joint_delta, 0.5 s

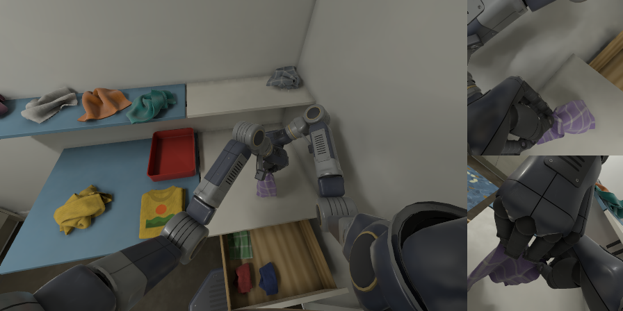R joints 34 40 -25 69 62 -102 -83, 518 -224 977, 5 14 -99, 11 98 14, 0, tips 22 51 120, 22 62 127, 4 43 120, -12 48 121, -27 50 109. L joints -40 45 -6 66 24 -82 -52, 442 -217 996, 18 5 -98, 11 99 7, 0, tips 16 -37 123, 18 -51 126, 5 -45 125, -12 -47 122, -27 -49 109. Torso joints 694. Base. Head -10 52. Camera 113 -20 1549, 60 -10 -79, -17 -98 0

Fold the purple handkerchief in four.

R487496495492494514505500t498526483i497472488m500500500r500500500l500500500 L511483503512507502486500t502485494i502515494m500504497r500500500l500500500 B500500500
